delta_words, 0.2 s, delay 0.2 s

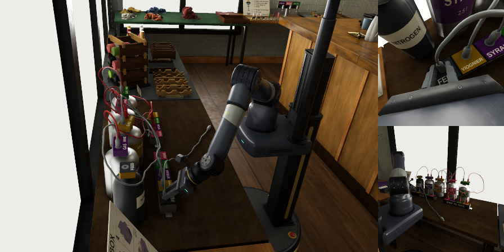R -36 825 928, -71 70 6, 8 0 100, 25. Base. Camera 891, 3 49 87, 100 -6 0

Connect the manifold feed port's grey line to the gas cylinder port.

R right 8 up 9 tipaway 0 open 3 B500500500
